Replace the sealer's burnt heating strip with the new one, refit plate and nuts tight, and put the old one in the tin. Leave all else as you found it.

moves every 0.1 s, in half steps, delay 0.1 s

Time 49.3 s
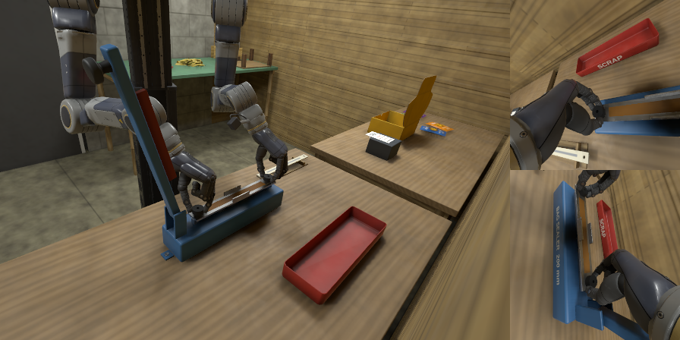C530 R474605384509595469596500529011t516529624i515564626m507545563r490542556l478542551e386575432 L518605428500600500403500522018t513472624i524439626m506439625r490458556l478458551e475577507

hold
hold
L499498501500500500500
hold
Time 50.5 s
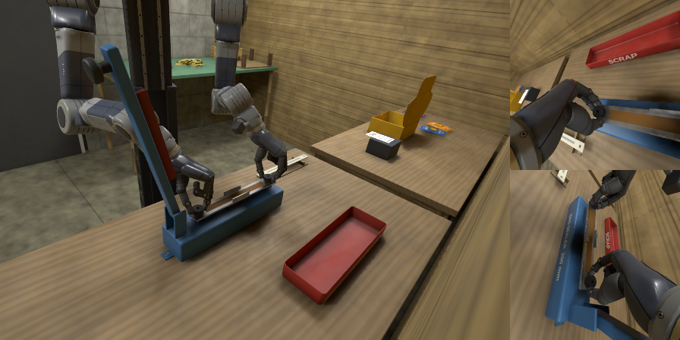C530 R474605384513595471593499537010t512529624i524562625m507545563r490543556l478542551e386575432 L518605429501600500401501515018t515473624i524438626m506440625r490457556l478458551e475577507

Rt499500500i500501500 L497498497t500501500i500499500m500499500
R494500500500526503500t499498500i501501500 L499500496500526503500t500502500i500498500m501498500
R499502499500562503500t500497500i502502500 L497500497500562503500t500502500i500497500m500497500
R501502501501582501500t500495500i501502500 L497500500500580500500t501503500i500496500m500497500
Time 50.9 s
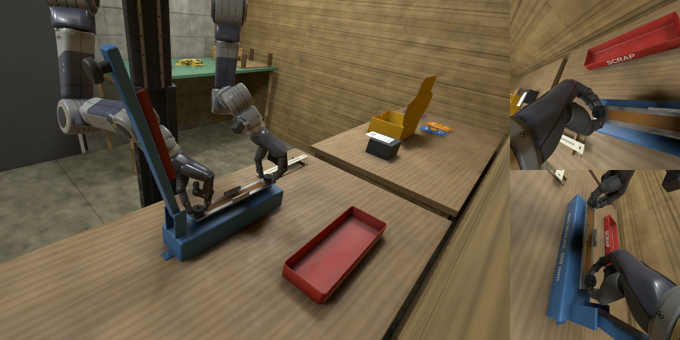C530 R474605384510595470596499529012t512528624i524565626m507545563r490543556l478542551e386575433 L518605428500600500403500523023t515475624i524437626m506438625r490457556l478458551e475577508

R503500500500586500500t501490500i499510500m500499504r500499502l500499501 L499500501500584500500t500508500i500489500m500490500r500501502l500501501
R507502496499584501500t502489500i495516500m500498507r500500504l501498505 L500500497500584500500t500511500i500486499m500483499r500502506l501502505
R510502493500584500500t503492500i492515499m500498507r500499504l500499503 L503500494500584500500t500507500m500487499r500501504l500501504
R512498492499560499500t502497500i491508499m499500506r500498506l501499505 L504498493499560499500i500495499m500495500r500503504l500501503
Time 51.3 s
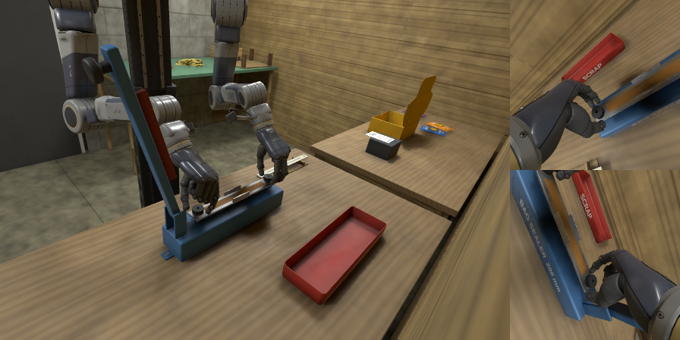C530 R474605383487595472592500460029t513517624i522578626m507543568r490542559l478540554e389576436 L518605427500600501441500581045t515484624i524424626m506423625r490458560l478460554e472576516

R510496493499526499500i495499500m499501504l501499504 L503498492499524499500i500499500r500502504l500500502
R503498497i498496500m500501503r500499504 L500498494
Rm500500502 Ll501500502
Rr500500502l500500501 Lt500499500r500500502
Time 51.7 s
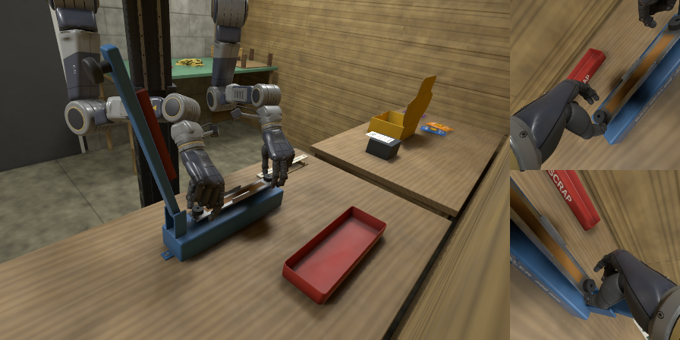C530 R476605382483595474582500443031t514515624i515579625m506544573r490540565l479539559e391575434 L519605425501600500457500590049t515486624i524421625m506421625r490461564l478460557e472576514

Ll500500502
Lr500499501
hold
Ll501501501
R502498490 L496498490
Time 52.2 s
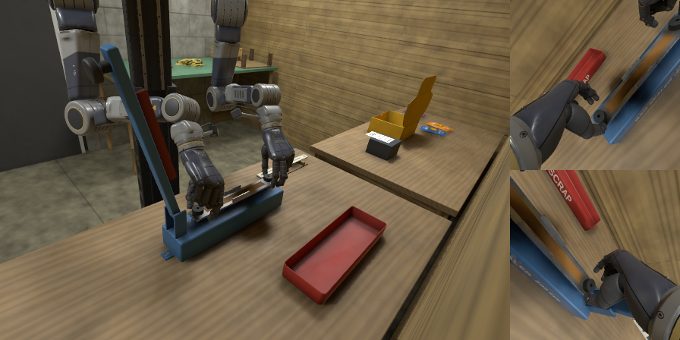C530 R476605382483595474582500443031t514515624i515578625m506544574r490540566l478539559e391575434 L519605426501600500457500590048t515485624i524421626m506422625r490460566l478460559e472576514

R508498476 L492498474
R511498471 L492498469
R511498473t501503500 L497500470
R516498482t501506500 L505498476t502491500
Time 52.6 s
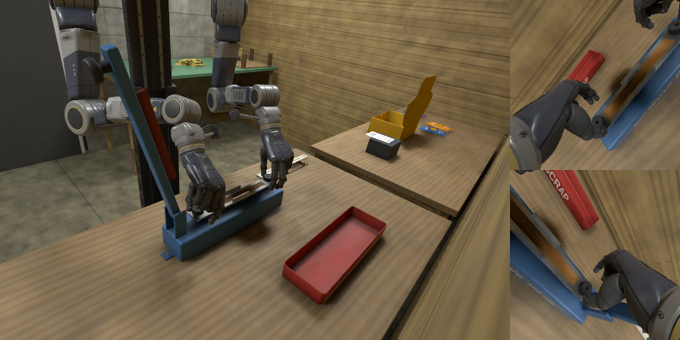C530 R477605378482595475582500443036t514510624i515578625m506544574r490540566l478539559e394574430 L518605421500600500457500590056t515493624i524421626m506422625r490460566l479461559e473577509

R523498492t502508500 L515498481t500488500
R525498503 L523498489t498488499
R525498515t505509500 L528500501t496490499
R521498525 L528500512t494494499
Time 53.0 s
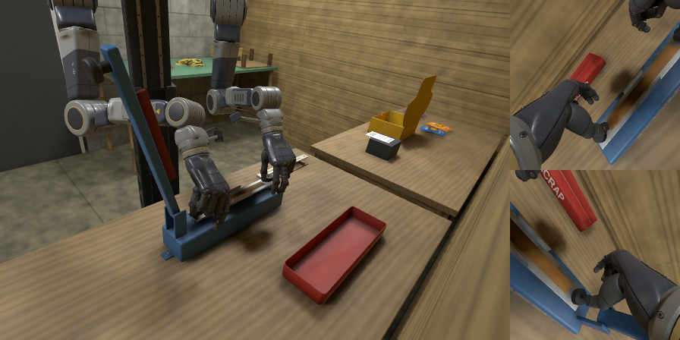C530 R480605375482595475582500443033t511513624i515578625m506544574r490540566l478539559e396573428 L519605417500600500457500590047t520484625i524421626m506422625r490460566l479461559e474577506

R512500533t508503500 L524500522t493499500
R502500534t508499500 L515500527t494502500
R492502530t507495500 L505500528t496506500
R482502522t505491501 L494498522t498507501
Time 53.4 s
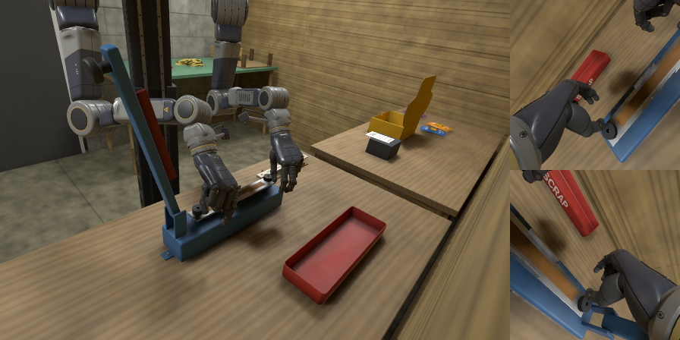C530 R484604380483595474582499443021t516525623i515578625m506544574r490540566l478539559e397573429 L525605421501600500457500590039t513476623i524421626m506422625r490460566l479461559e473577506

R476502512t502489501 L484500518t500510501
R470502501t499487501 L477498511t502508501
R471500489t495488501 L473498504t504508501
R475502480t492488501 L470498492t506506501
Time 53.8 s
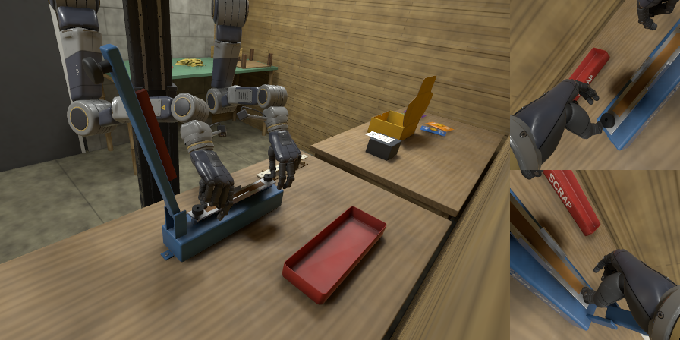C530 R481604382483595474582499443025t525521623i515578625m506544574r490540566l478539559e394574431 L523605424501600500457500590046t509482624i524421626m506422625r490460566l479461559e472577510

R482502473499500501500t490491501 L472498482t508503500
R491500470t489498500 L481498477t509499500
R502498473t489504500 L491498473t508495500
R513498482t492507500 L502498476t506492500
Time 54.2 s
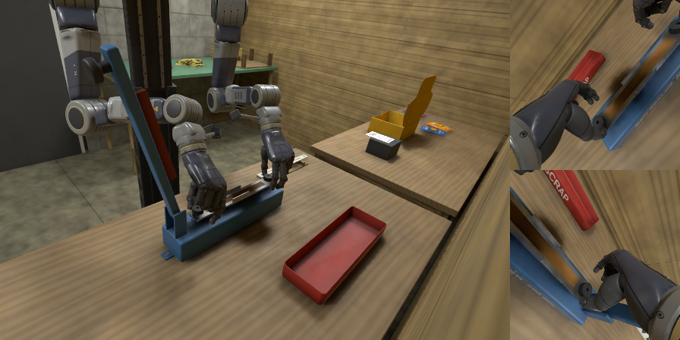C530 R477604377482595474582500443040t515506624i515578625m506544574r490540566l478539559e394574430 L518605421501600500457500590057t515494624i524421626m506422625r490460566l479461559e473577509

R520500495t498507500 L513498482t502490500
R521498505t502506500 L521498491t500489500
R519498515t504505500 L524498499t497489500
R515498522t506506500 L525498509t493492500
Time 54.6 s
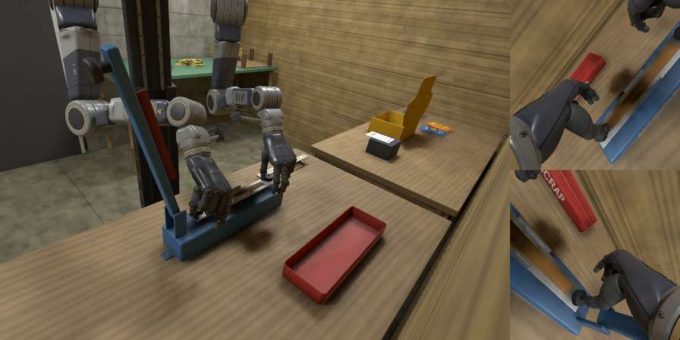C530 R481605375482595474582500443034t508512624i515578625m506544574r490540566l478539559e397573427 L520605417500600500457500590049t523485624i524421626m506422625r490460566l479461559e474577505

R513498529t509504500 L525500518t491496500
R505500534t511501501 L519500526t490501500
R495502535t512496501 L509500530t491505500
R484502526t510491502 L496500528t493509500
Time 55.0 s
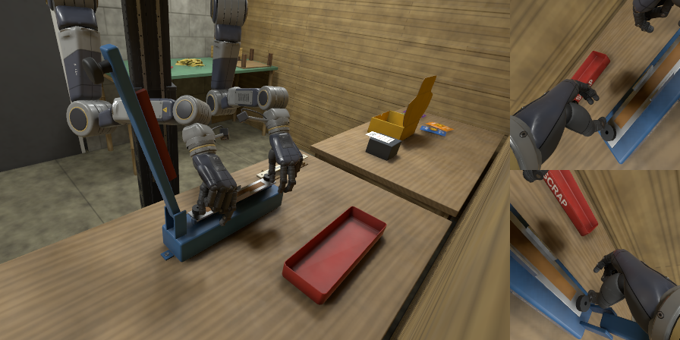C530 R484604379483595474582499443020t512526623i515578625m506544574r490540566l478539559e397573429 L525604420501600500457500590038t516474624i524421626m506422625r490460566l479461559e473577506

R474502516t507487502 L485500522t496511501
R469502502t502485502 L476500512t500511501
R471502489t498486501 L473498501t502508501
R472502491t494489500 L476500504t505506500
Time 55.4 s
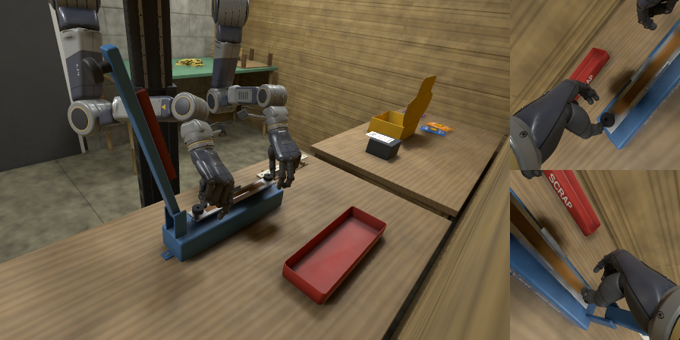C530 R480604382483595474582499443029t525517625i515578625m506544574r490540566l478539559e394574432 L522604424501600500457500590048t508484624i524421626m506422625r490460566l479461559e472577511

R475502499t493493500 L481500509t507503500
R483500505t492498500 L488498511t507500500
Rt495504500 Lt502497500
Rt497507500 Lt500496500
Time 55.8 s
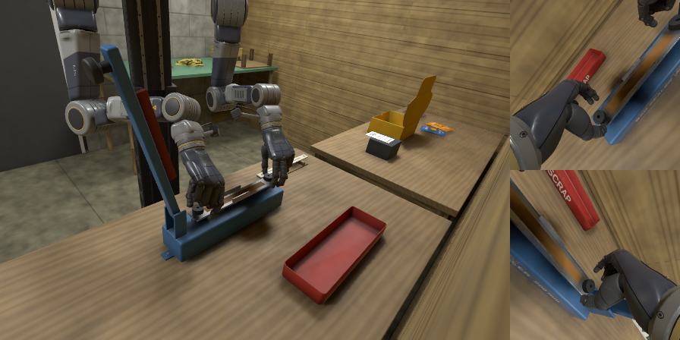C530 R476604382483595474582499443038t517508625i515578625m506544574r490540566l478539559e392575434 L519604426501600500457500590052t515489624i524421626m506422625r490460566l479461559e472576514

hold
R499500501
hold
hold
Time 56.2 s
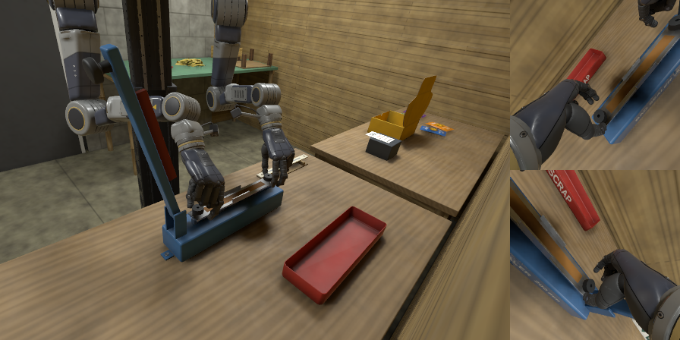C530 R476604382482595474582500443031t515515625i515578625m506544574r490540566l478539559e392575434 L519604426501600500457500590049t515485624i524421626m506422625r490460566l479461559e472576514

hold
R503500486 L495498486
R509500472 L492498469
R511498471 L494498467
R512498475t500505499 L499500473t502493500
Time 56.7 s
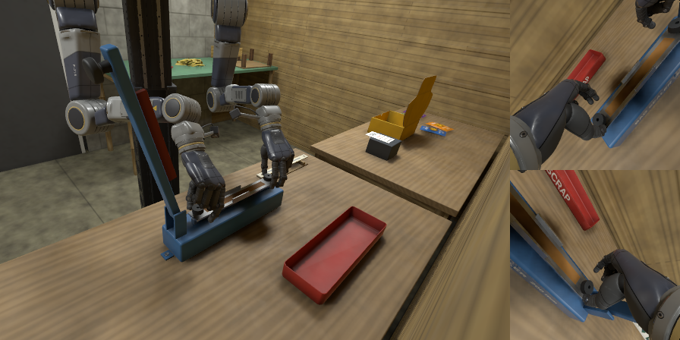C530 R477604379482595474582500443036t515510625i515578625m506544574r490540566l478539559e394574431 L518604422500600500457500590055t513492624i524421626m506422625r490460566l479461559e473577510

R517498483t500508499 L509498478t502490500
R523498495t501509499e512492478 L517498483t500488500
R525496506t503509500 L526498492t498487500
R524496516t505508500 L530498502
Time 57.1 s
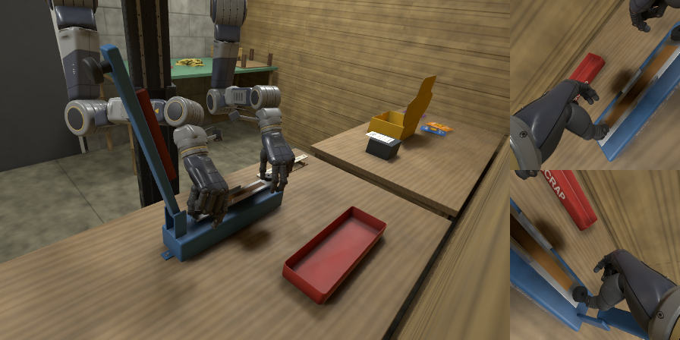C530 R480605375482595474582500443033t511513624i515578625m506544574r490540566l478539559e396573427 L519604417500600500457500590049t520486625i524421626m506422625r490460566l479461559e474577505

R519498526t507506500 L528500515t494495499
R511500531 L522500523t493499500
R501502533t508498501 L512498527t495503500
R491502528t507494502 L501500527t496507500
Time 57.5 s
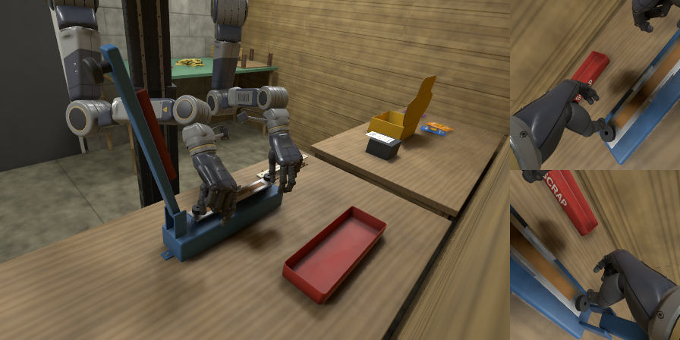C530 R484604378482595474582500443022t513524623i515578625m506544574r490540566l478539559e397572427 L524604419500600500457500590039t516475624i524421626m506422625r490460566l479461559e474577505

R480502519t505491502 L490500521t499507500
R474502508t502488502 L483498517t501509501
R470502498t498487501 L474498508t503509501
R471500487t494487501 L470498498t504509501
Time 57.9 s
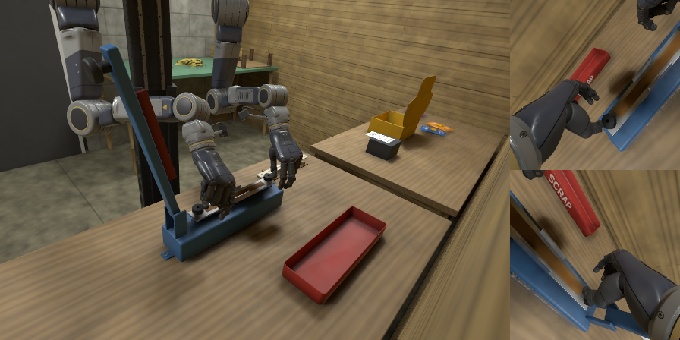C530 R482604383483595474582500443023t523523624i515578625m506544574r490540566l478539559e395574430 L524604424501600500457500590043t510479624i524421626m506422625r490460566l479461559e472577509

R477500478t492489500 L471498489t507507501
R482500470t490492500 L474498481t508503501
R495500469t489499500 L484498474t509498500
R506498475t490504500 L495498472t507494500
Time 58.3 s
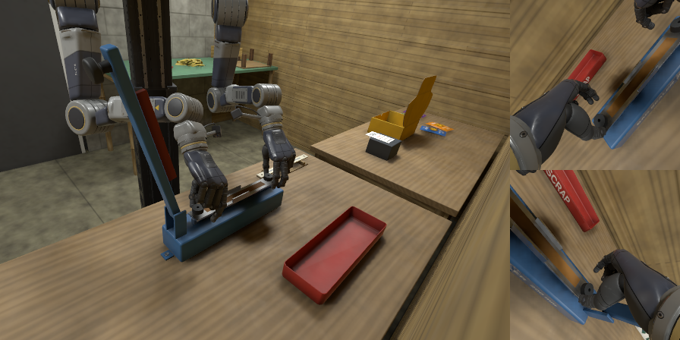C530 R477604380482595474582500443040t521506625i515578625m506544574r490540566l478539559e393574431 L519604423501600500457500590056t512492624i524421626m506422625r490460566l479461559e472577511

R516498488t494506500 L506498478t505491500
R520498498t498507500 L515498483t501490500
R521498508t501507500 L521498493t499490500
R519498515t503507500 L525494501t496490499
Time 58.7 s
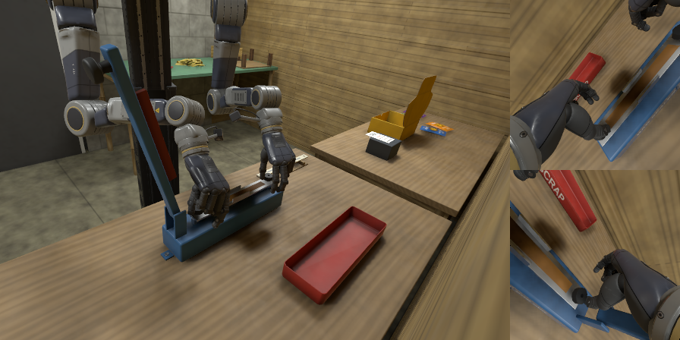C530 R480604375482595474582500443036t509510624i515578625m506544574r490540566l478539559e396573428 L519604418500600500457500590054t521490625i524421626m506422625r490460566l479461559e473577506

R516498523t506507500 L521484499t493493499
R512498527t509504500 L511474503t491497500
R511486526t511501500 L489478532t494502500
R504474521t512496501 L472494563t498504501
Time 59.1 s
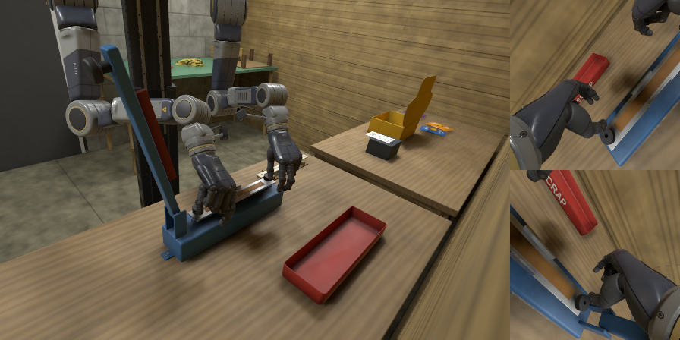C530 R484604378483595474582500443023t509523623i515578625m506544574r490540566l478539559e398572427 L523601418501600500457500590043t516480624i524421626m506422625r490460566l479461559e473577506

R468478519t507493501 L475512549t500504500
R439494517t500496501 L488524517
R452516507t498497500 L497518500
R483526500t497499500 L500506497t500501500
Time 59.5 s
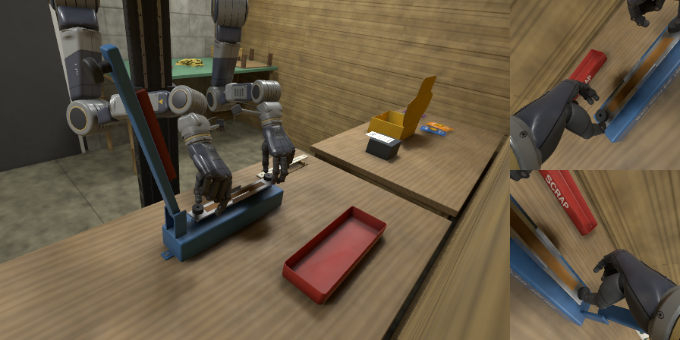C530 R478600382483595474582499443030t518516624i515578625m506544574r490540566l478539559e394574431 L519603426501600500457500590047t515484624i524421626m506422625r490460566l479461559e472576514

R499520499
hold
hold
hold
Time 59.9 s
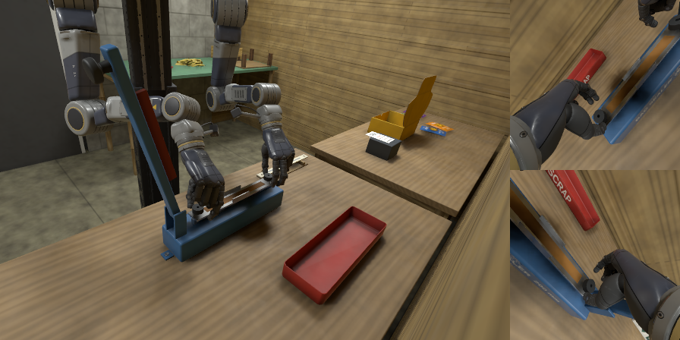C530 R476604382482595474582500443031t515515624i515578625m506544574r490540566l478539559e392575434 L519604426501600500457500590048t515485624i524421626m506422625r490460566l479461559e472576514

hold
hold
hold
R503498486 L496500484
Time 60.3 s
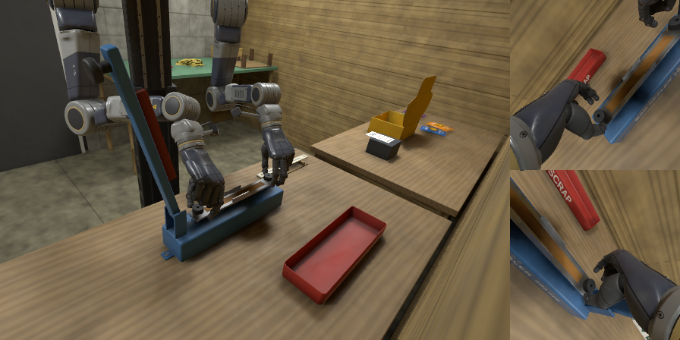C530 R476604382482595474582500443031t515515624i515578625m506544574r490540566l478539559e392575434 L519604426501600500457500590048t515485624i524421626m506422625r490460566l479461559e471576514

R508498470 L492498469
R509498469 L494496467
R512498475t499505500 L495496474t502493500
R517498483t500507500 L489486494t502490500
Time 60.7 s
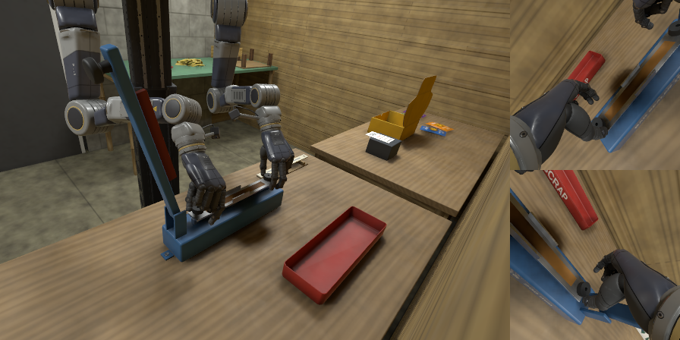C530 R477604377482595474582500443036t514510624i515578625m506544574r490540566l478539559e393574431 L518604421500600501457500590057t515493624i524421626m506422625r490460566l479461559e473577510

R521494493t501508500 L488480517t500488500
R516482496t503509500 L504494530t500491500
R506472503t504508500 L518514533t499498500
R484478529 L515514522t499502500
